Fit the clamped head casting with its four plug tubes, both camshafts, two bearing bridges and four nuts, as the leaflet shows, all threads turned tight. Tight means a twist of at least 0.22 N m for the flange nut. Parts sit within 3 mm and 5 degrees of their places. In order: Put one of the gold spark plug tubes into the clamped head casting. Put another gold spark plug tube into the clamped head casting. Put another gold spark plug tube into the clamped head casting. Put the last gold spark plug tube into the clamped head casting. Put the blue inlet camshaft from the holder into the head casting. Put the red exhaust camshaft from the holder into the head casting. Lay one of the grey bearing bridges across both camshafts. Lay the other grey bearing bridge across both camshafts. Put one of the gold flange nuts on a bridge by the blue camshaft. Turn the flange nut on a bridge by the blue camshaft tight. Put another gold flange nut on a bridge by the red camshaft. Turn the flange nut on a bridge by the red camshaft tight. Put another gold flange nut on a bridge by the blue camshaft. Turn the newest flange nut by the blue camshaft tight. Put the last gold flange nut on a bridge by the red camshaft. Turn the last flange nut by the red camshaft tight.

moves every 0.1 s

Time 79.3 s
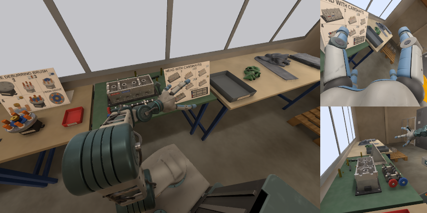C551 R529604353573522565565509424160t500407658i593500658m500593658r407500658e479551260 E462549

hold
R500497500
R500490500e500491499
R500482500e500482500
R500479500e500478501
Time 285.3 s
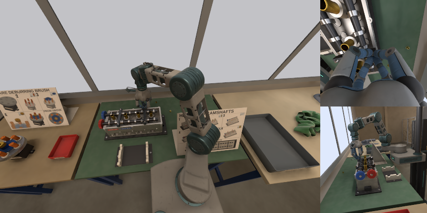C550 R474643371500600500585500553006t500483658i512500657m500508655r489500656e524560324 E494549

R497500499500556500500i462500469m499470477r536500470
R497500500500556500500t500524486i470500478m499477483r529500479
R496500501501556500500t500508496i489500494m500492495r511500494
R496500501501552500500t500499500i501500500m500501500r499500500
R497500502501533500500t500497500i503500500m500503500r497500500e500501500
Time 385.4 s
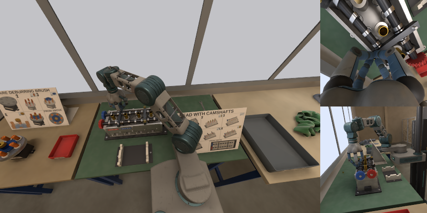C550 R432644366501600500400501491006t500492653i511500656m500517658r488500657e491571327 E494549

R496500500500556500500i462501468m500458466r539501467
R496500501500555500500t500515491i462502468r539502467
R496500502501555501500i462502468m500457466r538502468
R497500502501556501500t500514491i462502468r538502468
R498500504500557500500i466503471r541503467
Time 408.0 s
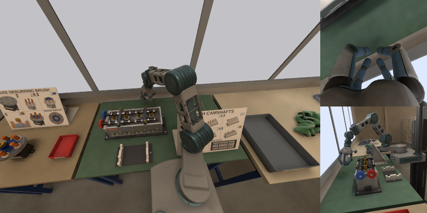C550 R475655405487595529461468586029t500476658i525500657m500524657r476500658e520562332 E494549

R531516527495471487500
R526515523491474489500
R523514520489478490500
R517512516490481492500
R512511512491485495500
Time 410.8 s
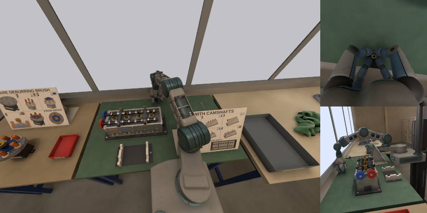C550 R492683421500600500412500548020t500481658i519500658m500520658r481500658e516592359 E494549

Rt500506500i495500500m500495500r505500500
R499503500i495500500m500495500r505500500
Rt500506500i495500500m500495500r505500500
Rt500506499i495500500m500497500r505500500
Rt500504498i496500498m500495498r504500498
Rt500507495i490500494m500490494r510500494
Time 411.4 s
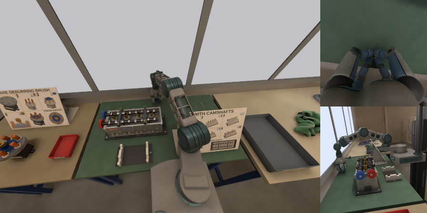C550 R492683421500600500412500548011t500485658i515500658m500515658r486500658e516592359 E494549

Rt500510494i485500491m500484491r515500491
Rt500511494i485500491r515500491
Rt500510495
Rr514500492
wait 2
R499491500
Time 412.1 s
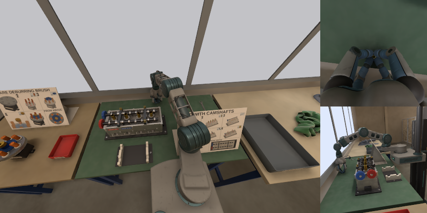C550 R492683421500600500412500548009t500486657i514500657m500514657r487500657e516592358 E494549

R499479499500498500500
R496466493504491501500
R492460486508482502500e511461474
R489461480511477502500e514459467
R486468477513475501500e512463464
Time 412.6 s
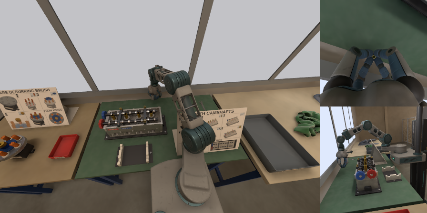C550 R487664415496599513403493521009t500486657i514500657m500514657r487500657e520577348 E494549

R483472474513474500500
R480473470512472499500
R479473467511470498500
R477474464510468496500
R475475463508467494500
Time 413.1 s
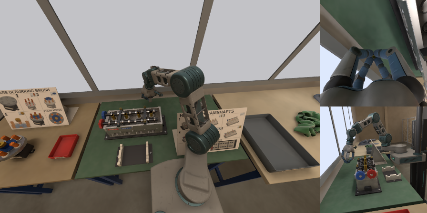C550 R476650398487594530407498464009t500486657i514500657m500514657r487500657e526561328 E494549

R473476462505466493500
R473477461504465492500
R472479460504464491500
R472481460503464491500
R472482460504464492500
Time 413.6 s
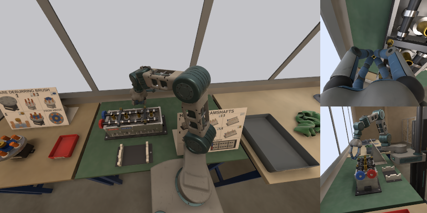C550 R462639378482594528444514418009t500486657i514500657m500514657r487500657e527555316 E494549

R472483460504464492500
R471485458504463492500
R471488460503463491500
R473490461501464490500
R475493464499466490500
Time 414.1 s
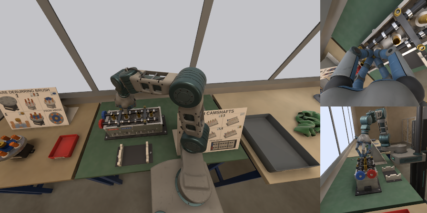C550 R446631354481596519519523404009t500486657i514500657m500514657r487500657e523553310 E494549

R477497468497469489500
R479500472495471488500
R480503475494473489500
R484507480494477490500
R488510485495481492500
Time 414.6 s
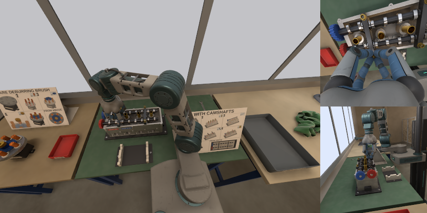C550 R437632340494600505563508423009t500486657i514500657m500514657r487500657e508557311 E494549

R491512489496485494500
R495513492496489496500
R497512496498493498500
R499509499499496499500
R500504499500498500500
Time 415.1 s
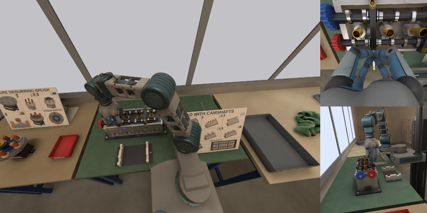C550 R434638336501600500577499436009t500486657i514500657m500514657r487500657e501560313 E494549

hold
hold
Rt500509496i485500492m501485492
hold
hold
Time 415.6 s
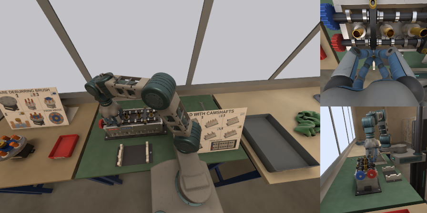C550 R434638336500600500577500436009t500486657i514500657m500514657r487500657e501560312 E494549

R500502500500495500500
R500505500500491500500
R500507499500493500500
R500507499500497500500m501485492
R500506500m501485492
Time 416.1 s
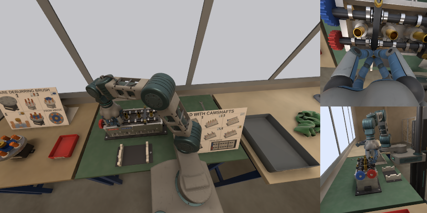C550 R434641336500600500583500444009t500486657i514500657m500514657r487500657e500560313 E494549

R500505500500499501500m501485492
R500503500m501485492
R500502500500504500500m501485492
R500502500500524500500m501485492
R500502500500544500500m501485492
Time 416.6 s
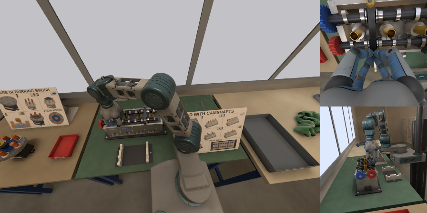C550 R434642336499600500568501427009t500486657i514500657m500514657r487500657e500560313 E494549

R500502501500554500500m501485492
R500502501500557499500m502485492e499502501
R499502501500557499500m502485492
R499502501500556500500m502485492
R499502500500557500500m502485492
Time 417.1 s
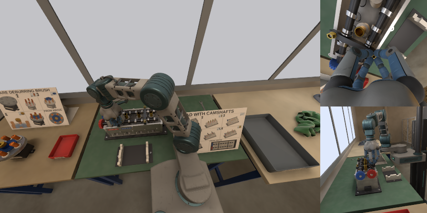C550 R434642337500600500471500404009t500486657i514500657m500514657r487500657e500560313 E494549

R499502500500557500500m502485492
R499502499500556500500m502485492
R500502499500556500500m502485492
R500502499500557500500m502485492
R501502499500557500500m502485492
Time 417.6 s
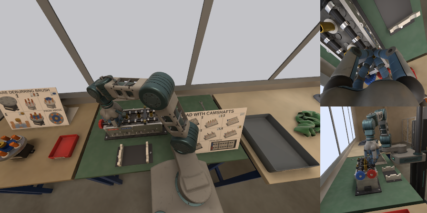C550 R434642337500600500405500468009t500486657i514500657m500514657r487500657e499559312 E494549

R501502499500556500500m502485492
R501502500500556500500m502485492
R501502500499556500500m502485492
R501502500499557500500m502485492
R501502501500557500500m502485492
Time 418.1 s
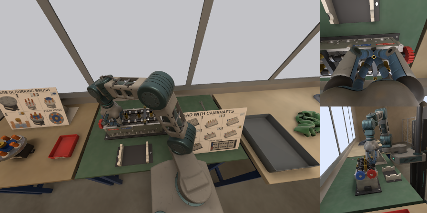C550 R434642337500600500433500574009t500486657i514500657m500514657r487500657e499557311 E494549

R501502501500557500500m502485492
R500502501500557500500m502485492
R500502501500557500500m502485492e498500500
R499502500500556500500m502485492
R499502500500556500500m502485492
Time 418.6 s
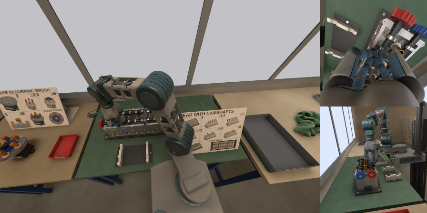C550 R434643337500600500521500598009t500486657i514500657m500514657r487500657e498556309 E494549

R499502500500557500500m502485492
R499502499500557500500m502485492
R500502499500557500500m502485492
R500502500500557500500m502485492
R500502500500556500500m502485492
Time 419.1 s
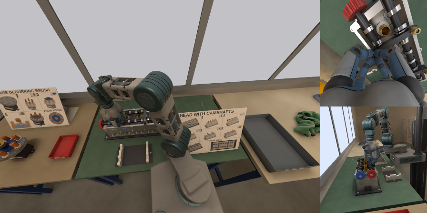C550 R434643336499600500598501520009t500486657i514500657m500514657r487500657e496555307 E494549

R500502500500552499500m502485492
R500502500500533499500m502485492
R500502500500513500500m502485492
Rm502485492
Rm502485492
Rt500507497i488500494m502488494r510500495
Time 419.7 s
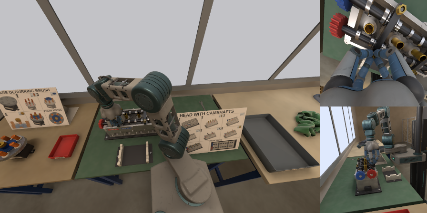C550 R434643336500600500598500480009t500486657i514500657m500514657r487500657e495555306 E494549

Rt500502499i496500498m501496498r503500498
Rt500499500i501500500m500501500r499500500
Rt500497500i503500500m500503500r497500500
Rt500495500i505500500m500505500r495500500
Rt500493500i507500500m500507500r493500500
Rt500495500i505500500m500505500
Rt500498500m500502500
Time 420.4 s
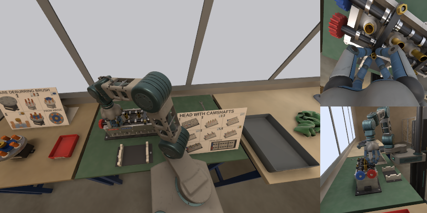C550 R434643336500600500598500480022t500479658i520500657m500520657r481500657e495555306 E494549

R500500500500496500500
R500499501500477500500
R501499502500456500500
R501499501500446500500
R500500500500444500500
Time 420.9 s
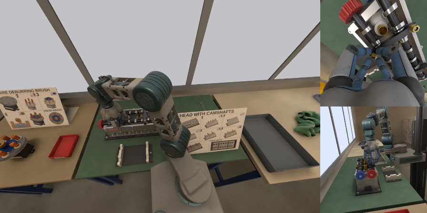C550 R434643337500600500594500534024t500479658i522500657m500521657r479500657e496555307 E494549

R500500500500444500500e504504507
R500500500500444500500
R501500500500444500500
R500500499500444500500
R500500500500444500500
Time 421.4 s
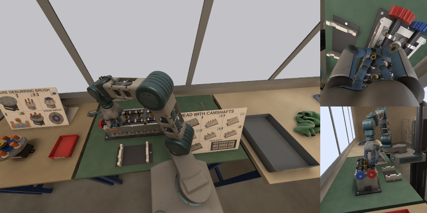C550 R434643337500600500516500599024t500479658i522500657m500521657r478500657e498556309 E494549

R500500501499445500500
R500500500499445500500
R500500500500444500500
R500500500500444500500
R500500500500444500500
